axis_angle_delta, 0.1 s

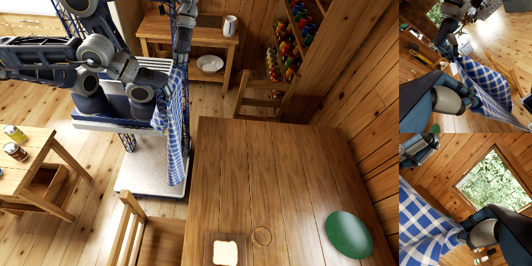R 408 304 669, -6 32 -95, 5 95 31, 0, tips 12 31 105, 19 43 106, 3 42 107, -11 39 102. L 246 308 671, 0 -16 -99, -100 -7 1, 0, tips 17 -34 104, 19 -45 106, 3 -39 105, -10 -39 103. Camera 866 434 1116, -59 -3 -81, -9 100 2

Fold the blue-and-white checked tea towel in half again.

right position: 2.1 2.9 0.9; rotation: -0.21 0.94 -0.26 8.1; thumb: 0.8 4.3 -2.9; index: -0.5 -2.7 -1.7; middle: 0.2 -1.6 -1.0; ring: 0.0 -0.1 0.0
left position: 2.8 3.5 2.6; rotation: 0.86 0.05 0.51 6.5; thumb: 0.3 -3.8 -2.7; index: -0.5 3.0 -1.8; middle: 0.2 1.2 -0.8; ring: 0.0 -0.1 0.0
